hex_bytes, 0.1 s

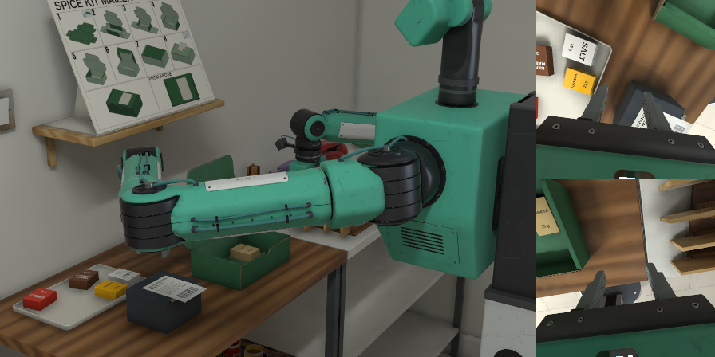R 106 710 1955, 1 100 0, 54 -1 84, 60. L -247 710 1656, 5 99 14, 95 0 -31, 51. Base. Camera 1652, 0 31 95, 100 -1 0

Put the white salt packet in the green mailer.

8008008008008008007558396E88927E17F88D7893800800800
